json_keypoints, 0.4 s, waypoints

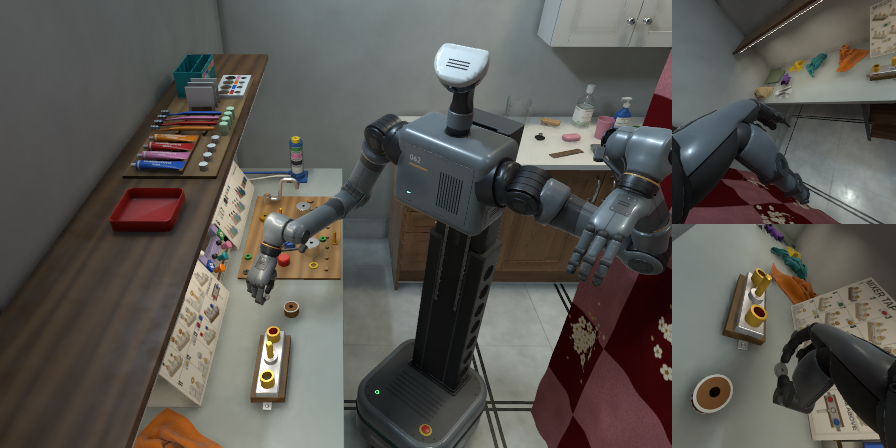R 502 -303 89, 4 -6 -100, 96 29 3, 8, tips 17 29 107, 25 64 109, 6 44 68, -13 42 61. L 266 441 545, 0 0 -100, -100 0 0, 96, tips 17 13 122, 29 -106 123, 6 -107 125, -18 -107 121. Base. Camera 1124 594 1158, -58 -56 -60, -69 72 0
{"right": {"points": [496.8, -296.6, 208.8, 488.8, -307.5, 88.8, 515.5, -299.4, 89.5], "thumb": [17.2, 29.3, 107.3], "index": [25.5, 63.6, 108.9], "middle": [5.6, 44.0, 68.2], "ring": [-13.4, 41.6, 61.0]}, "left": {"points": [265.6, 441.5, 665.1, 207.6, 441.1, 545.1, 323.6, 441.2, 545.1], "thumb": [16.9, 12.7, 121.9], "index": [29.1, -106.0, 123.5], "middle": [5.6, -106.9, 124.6], "ring": [-18.0, -107.0, 121.0]}, "base": [0.0, 0.0, 0.000]}

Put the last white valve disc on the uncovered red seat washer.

{"right": {"points": [545.5, -220.8, 212.6, 536.1, -227.4, 92.5, 561.2, -224.7, 93.0], "thumb": [17.5, 31.2, 106.5], "index": [25.6, 62.1, 107.7], "middle": [5.6, 44.0, 67.9], "ring": [-13.4, 41.6, 61.1]}, "left": {"points": [265.8, 441.5, 664.9, 207.8, 441.1, 544.9, 323.8, 441.1, 544.9]}}
